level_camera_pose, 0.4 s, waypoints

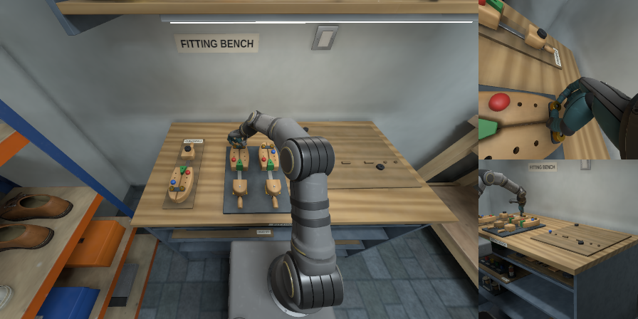R -19 564 566, 0 100 0, -78 0 63, 7, tips 14 25 90, 15 51 91, 6 37 60. Base. Head 0 49. Camera 623, 0 76 65, 100 0 0
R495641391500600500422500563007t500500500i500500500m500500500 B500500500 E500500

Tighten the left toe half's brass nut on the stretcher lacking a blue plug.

R495642391500600499495501600000t501507498i501495498m500500495
